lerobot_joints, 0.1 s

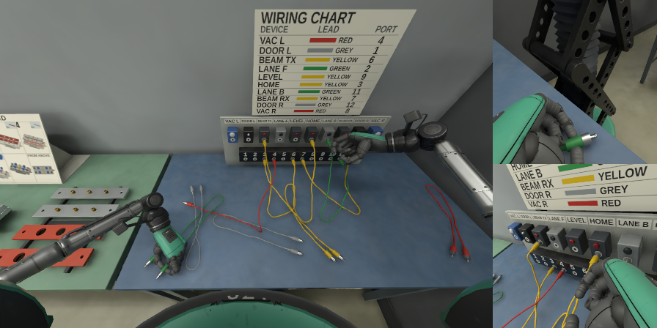R joints 20 53 -8 85 103 -72 2, 483 -295 222, -22 72 -66, 97 25 -6, 12, tips 17 28 106, 17 66 108, 6 44 74, -10 41 66, -21 39 59. L joints 19 52 -49 93 92 -96 -76, 205 250 -3, -51 23 -83, 42 91 -1, 3, tips 18 -32 106, 19 -56 107, 7 -43 73, -10 -40 66, -21 -39 59. Torso joints 386. Base. Head 0 45. Camera 88 0 596, 70 0 -72, 0 -100 0
{"right_j1.pos": 20.5, "right_j2.pos": 53.2, "right_j3.pos": -7.9, "right_j4.pos": 85.4, "right_j5.pos": 102.7, "right_j6.pos": -72.1, "right_j7.pos": 1.8, "right_grip.pos": 12, "right_thumb_x.pos": 16.9, "right_thumb_y.pos": 27.9, "right_thumb_z.pos": 106.1, "right_index_x.pos": 17.3, "right_index_y.pos": 65.8, "right_index_z.pos": 108.1, "right_middle_x.pos": 6.5, "right_middle_y.pos": 43.8, "right_middle_z.pos": 74.0, "right_ring_x.pos": -10.1, "right_ring_y.pos": 40.6, "right_ring_z.pos": 65.6, "right_little_x.pos": -21.1, "right_little_y.pos": 39.4, "right_little_z.pos": 59.4, "left_j1.pos": 18.7, "left_j2.pos": 52.4, "left_j3.pos": -49.5, "left_j4.pos": 93.3, "left_j5.pos": 91.9, "left_j6.pos": -96.4, "left_j7.pos": -76.2, "left_grip.pos": 3, "left_thumb_x.pos": 17.7, "left_thumb_y.pos": -32.1, "left_thumb_z.pos": 105.8, "left_index_x.pos": 18.7, "left_index_y.pos": -56.3, "left_index_z.pos": 107.4, "left_middle_x.pos": 6.6, "left_middle_y.pos": -43.3, "left_middle_z.pos": 73.1, "left_ring_x.pos": -9.8, "left_ring_y.pos": -40.1, "left_ring_z.pos": 65.7, "left_little_x.pos": -21.4, "left_little_y.pos": -39.1, "left_little_z.pos": 59.2, "t1.pos": 386.0, "forward.pos": 0.0, "left.pos": 0.0, "turn_left.pos": 0.0, "pan.pos": -0.1, "tilt.pos": 44.9}

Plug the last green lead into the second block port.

{"right_j1.pos": 20.5, "right_j2.pos": 53.2, "right_j3.pos": -7.9, "right_j4.pos": 85.4, "right_j5.pos": 102.7, "right_j6.pos": -72.1, "right_j7.pos": 1.8, "right_grip.pos": 13, "right_thumb_x.pos": 16.3, "right_thumb_y.pos": 27.2, "right_thumb_z.pos": 106.7, "right_index_x.pos": 17.4, "right_index_y.pos": 66.4, "right_index_z.pos": 108.2, "right_middle_x.pos": 6.5, "right_middle_y.pos": 43.8, "right_middle_z.pos": 73.7, "right_ring_x.pos": -10.2, "right_ring_y.pos": 40.6, "right_ring_z.pos": 65.5, "right_little_x.pos": -21.4, "right_little_y.pos": 39.4, "right_little_z.pos": 58.8, "left_j1.pos": 18.7, "left_j2.pos": 52.6, "left_j3.pos": -49.5, "left_j4.pos": 93.5, "left_j5.pos": 92.0, "left_j6.pos": -96.7, "left_j7.pos": -75.9, "left_grip.pos": 0, "left_thumb_x.pos": 19.7, "left_thumb_y.pos": -51.0, "left_thumb_z.pos": 96.0, "left_index_x.pos": 22.6, "left_index_y.pos": -40.6, "left_index_z.pos": 96.8, "left_middle_x.pos": 6.6, "left_middle_y.pos": -43.3, "left_middle_z.pos": 70.8, "left_ring_x.pos": -9.8, "left_ring_y.pos": -40.0, "left_ring_z.pos": 63.2, "left_little_x.pos": -20.8, "left_little_y.pos": -39.1, "left_little_z.pos": 56.7, "t1.pos": 385.9, "forward.pos": 0.1, "left.pos": 0.0, "turn_left.pos": 0.0, "pan.pos": -0.1, "tilt.pos": 44.8}
